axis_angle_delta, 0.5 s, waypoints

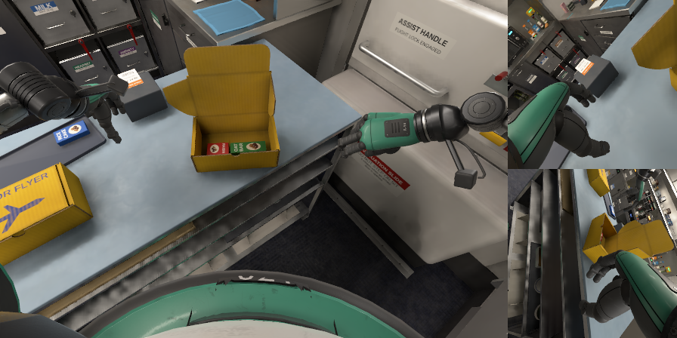R 429 -211 108, 34 9 -93, -4 100 9, 39, tips 15 20 124, 24 74 126, 6 74 125, -10 40 66, -22 39 60. L 455 352 136, 6 0 -100, -95 -30 -6, 71, tips 15 -3 125, 24 -90 125, 7 -89 125, -10 -40 66, -21 -39 60. Base. Head 4 56. Camera 82 5 556, 54 4 -84, 7 -100 0

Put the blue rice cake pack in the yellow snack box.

right position: 0.0 0.0 0.0; gripper: 4.0; thumb: 0.0 0.0 0.0; index: 0.0 0.0 0.0; middle: 0.0 0.0 0.0; ring: 0.0 0.0 0.0; little: 0.1 0.0 0.0
left position: 5.7 19.8 -1.3; rotation: -0.05 0.12 0.99 20.0; thumb: 0.0 -0.1 0.0; index: 0.0 0.1 0.0; middle: 0.0 0.0 0.0; ring: 0.0 0.0 -0.1; little: -0.1 0.0 0.0
base: 0.0 0.0 0.0
